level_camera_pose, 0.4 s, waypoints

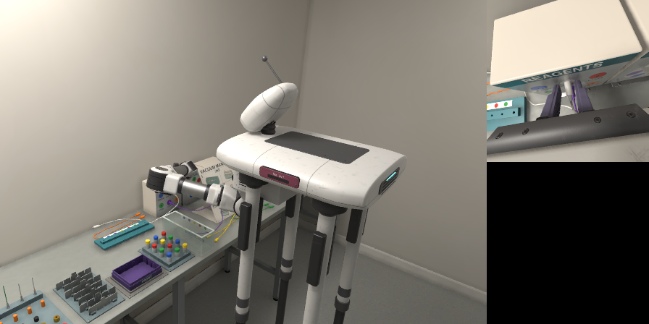R -346 833 1703, -51 77 39, 61 1 79, 26. Base. Camera 966, 2 35 94, 100 -6 0
R413708676449577539561501579026 B500500500

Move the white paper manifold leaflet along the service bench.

R432675672449580532556503582050
